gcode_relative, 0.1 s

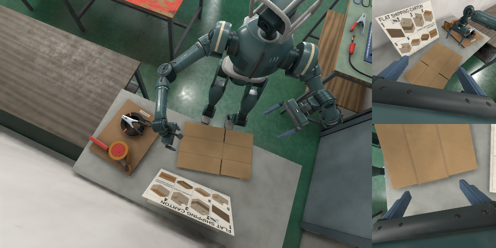R 560 -294 97, -2 36 -93, 100 7 1, 110. L 438 113 373, 52 -64 -56, -82 -56 -13, 110. Base. Camera 803 -198 1162, -31 -6 -95, -28 96 3

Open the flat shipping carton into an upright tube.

T1 G91 G1 X1.2 Y-2.3 Z-0.6 A-1.1 B0.0 C0.4 S110.0
